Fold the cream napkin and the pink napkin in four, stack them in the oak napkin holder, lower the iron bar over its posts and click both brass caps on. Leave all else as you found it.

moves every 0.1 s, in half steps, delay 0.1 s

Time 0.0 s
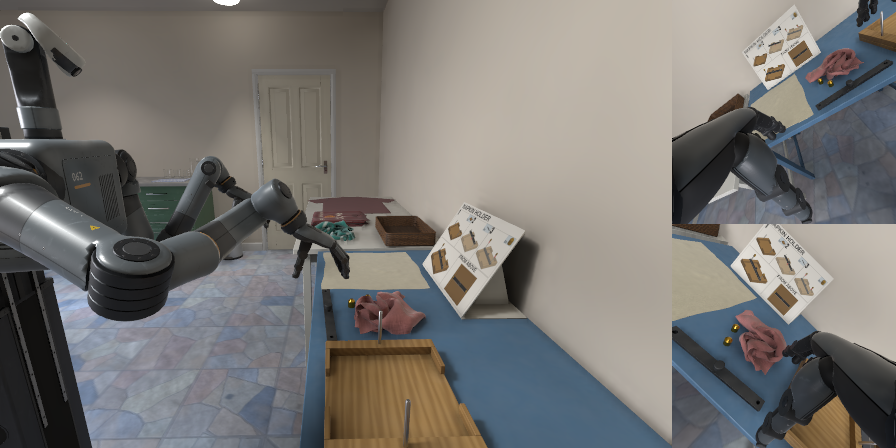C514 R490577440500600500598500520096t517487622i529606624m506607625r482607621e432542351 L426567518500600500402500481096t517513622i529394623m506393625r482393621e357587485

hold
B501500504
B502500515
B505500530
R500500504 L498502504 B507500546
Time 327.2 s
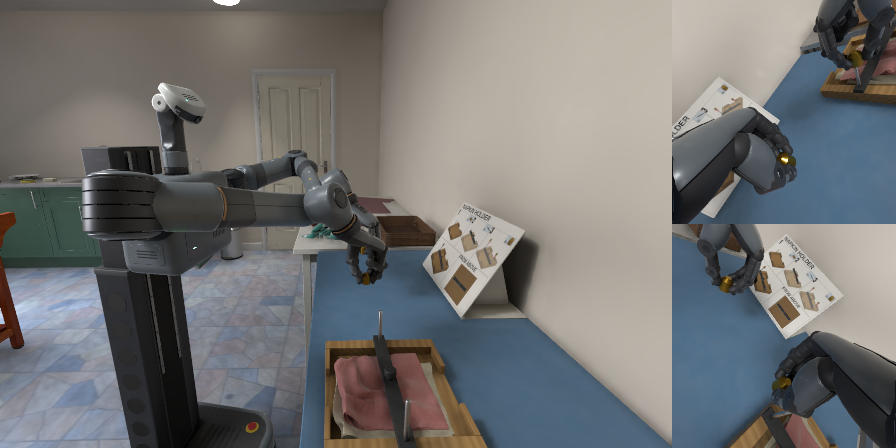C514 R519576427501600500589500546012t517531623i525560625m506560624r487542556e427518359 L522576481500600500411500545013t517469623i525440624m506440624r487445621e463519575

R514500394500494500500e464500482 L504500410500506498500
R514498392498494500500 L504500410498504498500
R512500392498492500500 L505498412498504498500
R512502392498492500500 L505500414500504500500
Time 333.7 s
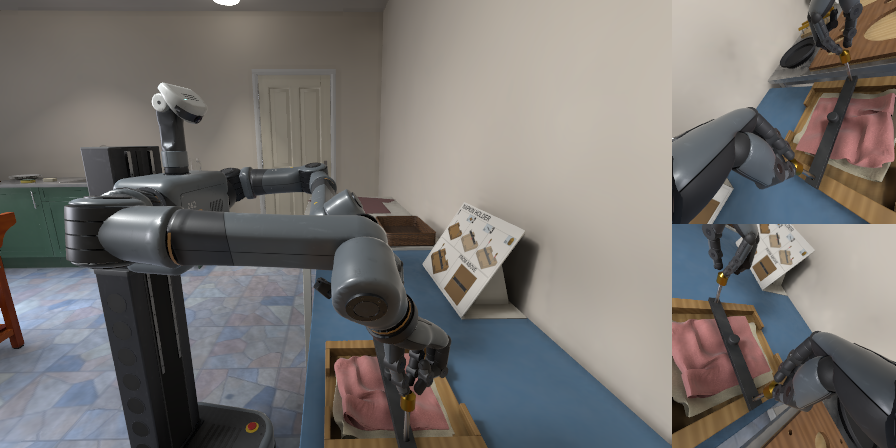C514 R528584351500600500581500559002t517537624i524556625m506555625r487540566e425526355 L526584417500600500416500554001t517464624i524447626m506446625r487448621e483527520

Rt500504499i500497499m500498499 Lt500495500
Rt501514495i499492497m500493497r500500498 Lt500496499i500503499m500502499
R500502500t503523490i499488495m500489494r500500497 Lt501486495i499509497m500504498
Rt502518493i499490496m500492496r500500497 L500502500t502486494
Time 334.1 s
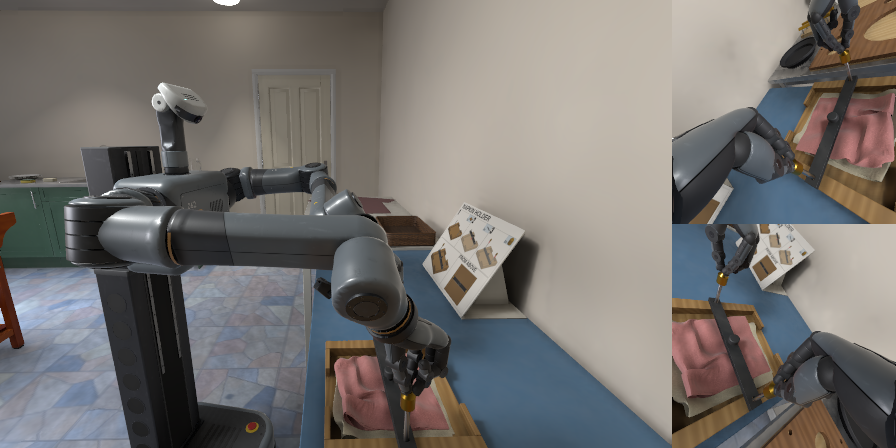C514 R528584351500600500581500559000t517541623i524552625m506551624r487540566e425526355 L526584417500600500416500554000t517460624i524448625m506449625r487448621e483527520

R498502500t501508497i500494498m500497499r500500497 Lt501492497i500505498m500502499
R498502500t501501499i500498499m500501500r500500497 L500502500t501499500i500502499m500500499
R500504500r500500497 L498504500t501499499
R500508500t500502499i500498499r500501498 L498508500i500502499
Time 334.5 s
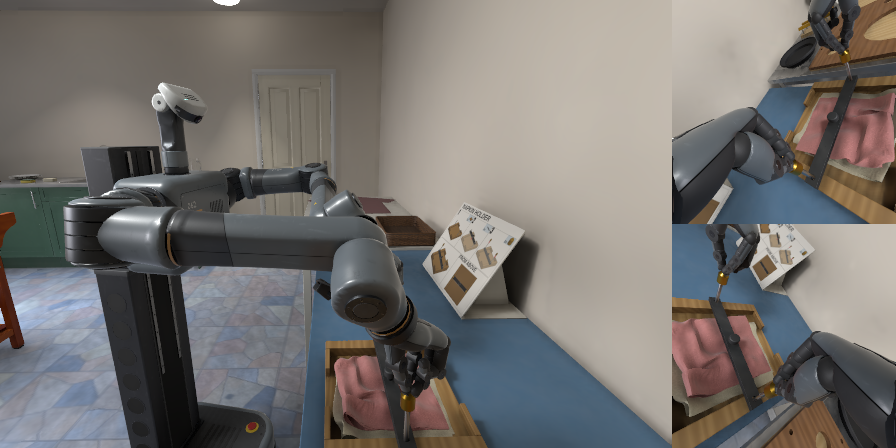C514 R527584351500600500581500559000t516542623i524552625m506549624r487540562e424527355 L526584417500600500416500554000t516459623i524448625m506450624r487448621e483528519

R500512500t501508498i500495499m500497499 L500514500t500498499
R500520500t501509497i500494498m500496498r500501500 L500522500m500500501
R500530500t501506499i500496499m500497500r500500501 L500530500t501492498i500505499m500501501
R500538500r500500502 L500538500t503480492i499512495m500503499
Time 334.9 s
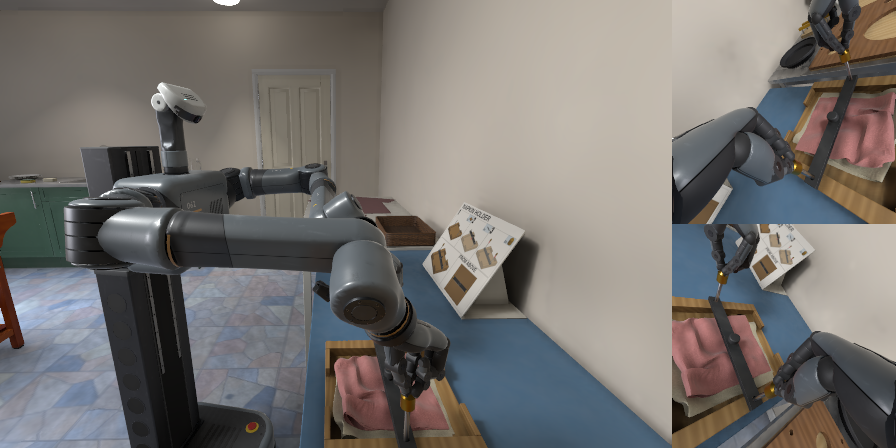C514 R528585351501600499581500559000t516541623i524552625m506549624r487541560e425527355 L526585417501600499416501554000t516460623i524449625m506451622r487448621e483528519

R500546500r500500502 L500544500t505470485i499518491m500506498
R500554498t501506498m500499499r500500502 L500550500i499518491m500507498r500502500e500510498
R500558498 L502556500t504476489i499518492m500506499r500504500e501514496
R502562498503498508500 L506558501t503482492i499515494m500503500
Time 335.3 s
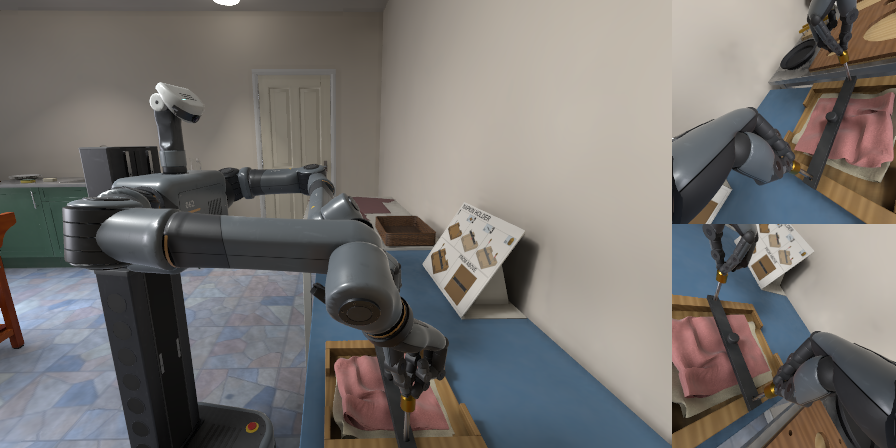C514 R527585351503600499581498558000t516542623i524552625m506549624r487541562e425528355 L525585417502600498416503554000t516457622i524449625m506453621r487449621e483529519

R502564500 L506562501t503487495i499512495m500502501
Lt502492498i499508497m500500502
Lt502497499i500506498m500499502
Lm500499503
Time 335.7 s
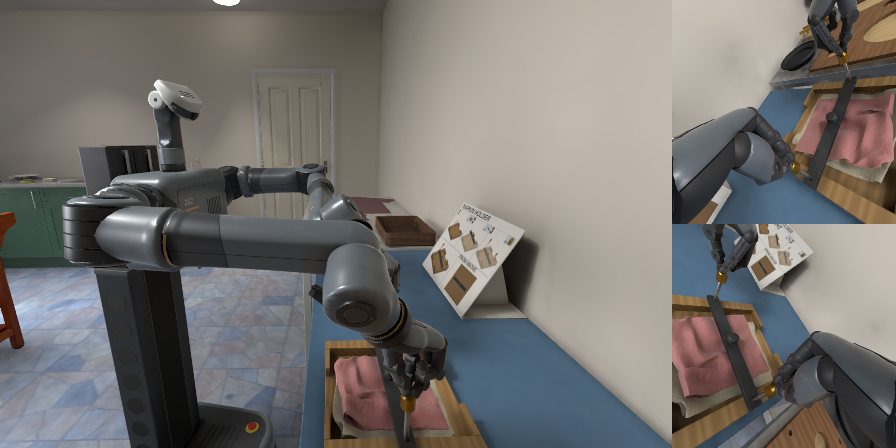C514 R527585351504600499581497558000t516542623i524552625m506550623r487541563e425528355 L525585417503600498416504554000t516458623i524450625m506454621r487452621e483529519

hold
R502566498
R502568498 L504556501505498507500t501494499
R502574498 L504550501i500504499m500497504r500498500
R502578498 L506546501t501493498i500503498m500497503r500496500
R502582498 L506542501i500505498m500498503r500501500
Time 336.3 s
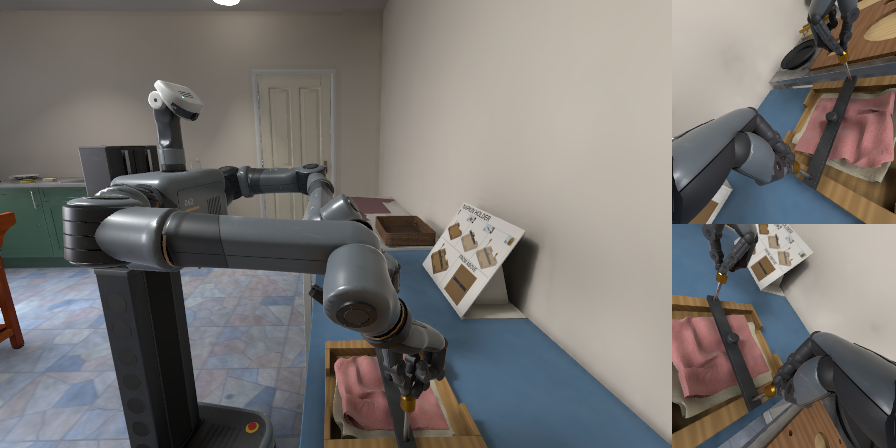C514 R527585351504600499581497558000t516542623i524552625m506550623r487541563e425528355 L525585417503600498416503554000t517460623i524450625m506454621r487452621e483529519

R515516491500500502500 L515512491500500502500t501494498r500502500
hold
hold
Rm500498500
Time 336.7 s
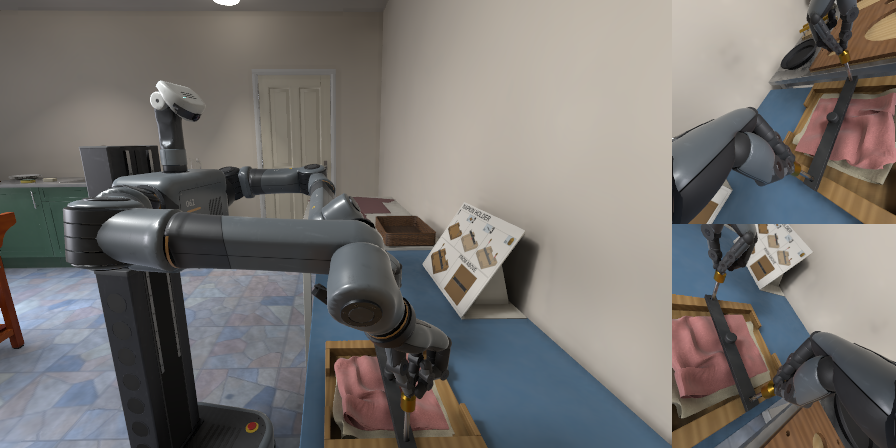C514 R529585350504600499581497558000t517540623i524552625m506550623r487541563e425528355 L526585416502600498416503554000t516463624i524453624m506457620r487452621e483529519

R504518497 L508514497
R504508497t501505499i500497499m500499500 L508504497t501493498i500501500m500495503r500498500
R504484497t500495500i501507500m500509501r500500502 L508480497t501502500i501491503m500487504r499489501
R499454494t500482501i502518501m500521502r500499503 L502450500t500515500i502477502m500477504r498479501
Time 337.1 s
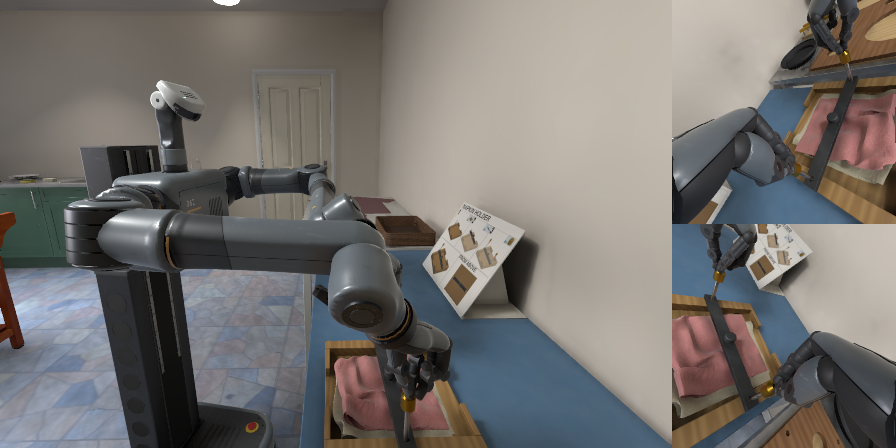C514 R529585350504600499581497558000t517541623i524552625m506549624r487541563e425528355 L526585416502600498416502554000t516462624i524452624m506455622r487452621e483529519

R486426490t501479501i502523500m500525501r500499503 L485422509t500522501i502476501m500470503r498477500
R466416482t500480500m500519500e472464491 L463416523t500519500i502481500m500480500r499485499e495450527
R446428469i501510499m500510499r500500501 L443428534i501488499m500489499r499491499
R440452460 L438452539i501494499r499493500
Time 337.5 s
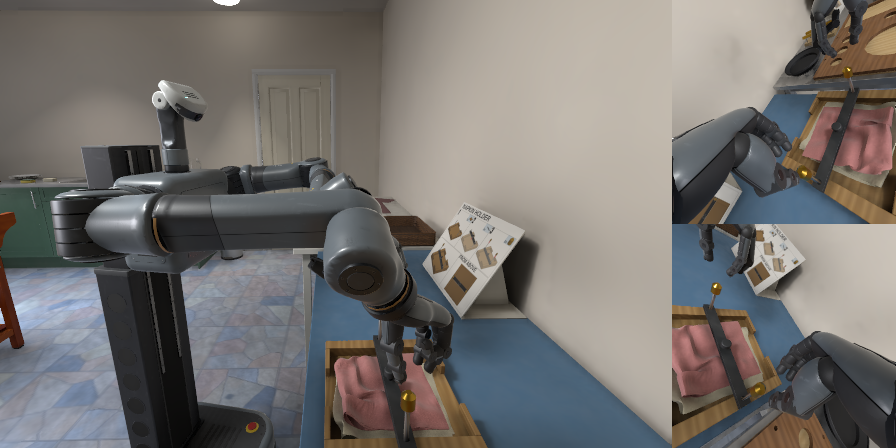C514 R526572347503600499581498558034t517522624i526573625m506573625r487540566e421522354 L524571418502600498416502554036t517480624i526429626m506426626r485429621e483521522

R448472460 L447472536i500497499
R467486471 L462486527r500497500
R484496489 L480496514
hold
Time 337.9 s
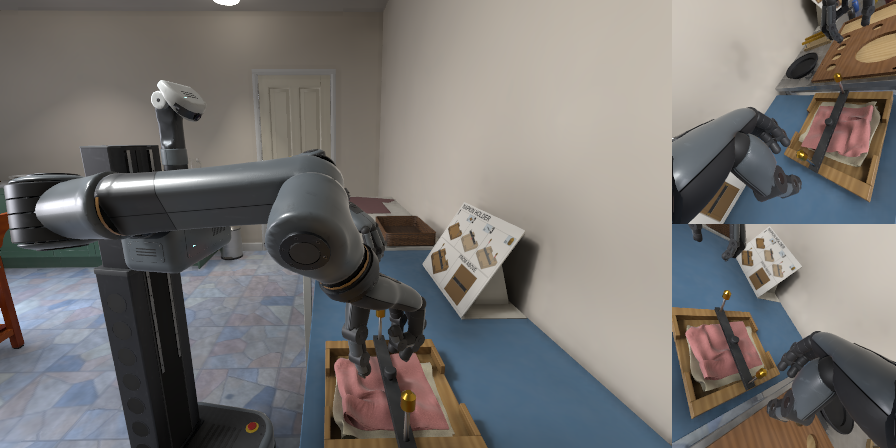C514 R515564340504600499581497558043t517517624i526577625m506577625r487540567e412519351 L512563425502600498416503554044t517484624i526423625m506423625r485423621e482517531

hold
R502502500
hold
hold
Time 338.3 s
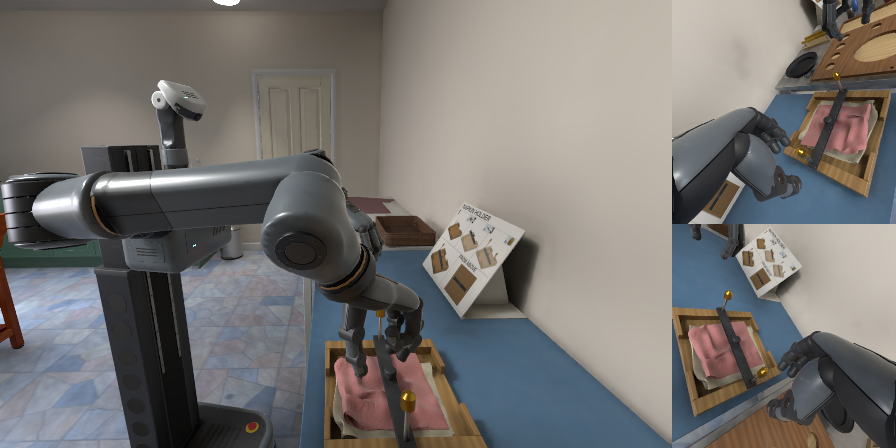C514 R515564340503600500581498558044t517516624i526577625m506577625r487540567e412519351 L512563425502600499416502554044t517484624i526423625m506423625r485423621e482516532

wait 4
R498500498
L500500500
hold
hold
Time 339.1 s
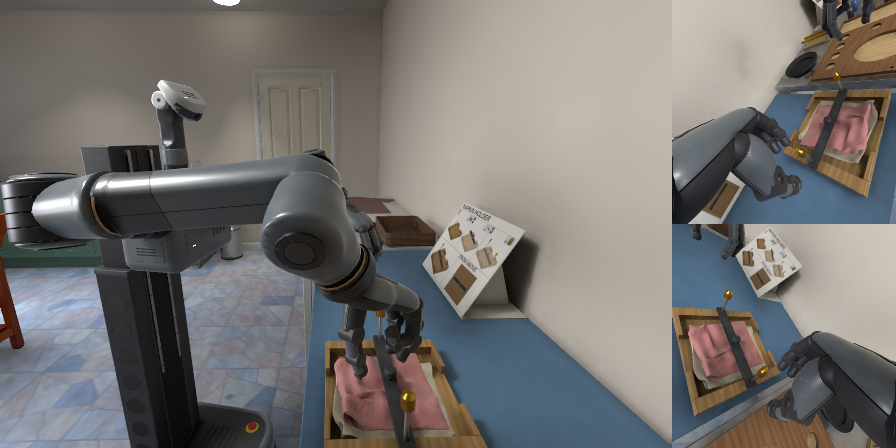C514 R514564339503600500581498558044t517516624i526577625m506577625r487540567e412519351 L512563425502600499416502554044t517484624i526423625m506423625r485423621e482516532

hold
hold
hold
hold
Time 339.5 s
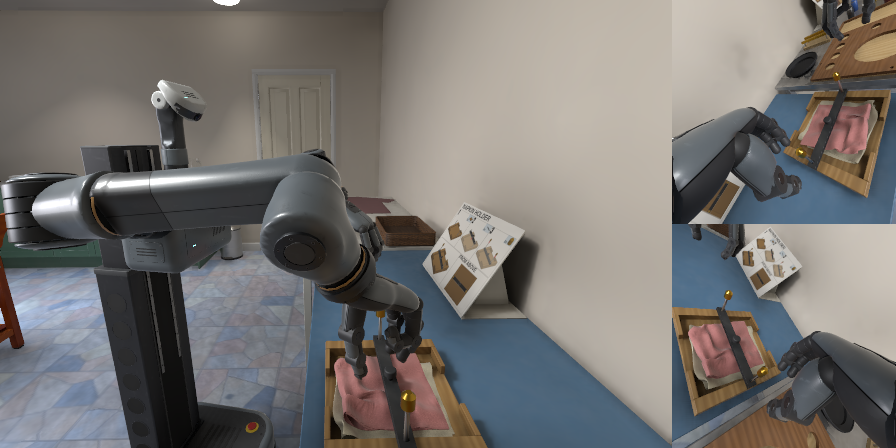C514 R514564339503600500581498558044t517516624i526577625m506577625r487540567e412519351 L512563425502600499416502554044t517484624i526423625m506423625r485423621e482516531

R502500502
hold
R500500502
done
